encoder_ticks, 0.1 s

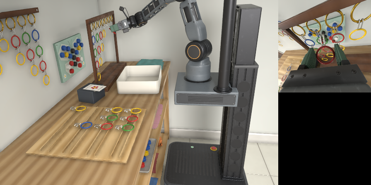R joints 28 11 110 102 43 -110, 590 -144 361, 93 26 -25, 22 -96 -17, 54. Torso joints 469. Base. Camera 93 1307 580, 22 -89 -40, -98 -21 -7
2372,2177,3300,3210,2542,795,54,469,0,0,2048

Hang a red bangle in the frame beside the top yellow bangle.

2422,2248,3237,3312,2600,683,50,469,0,0,2048
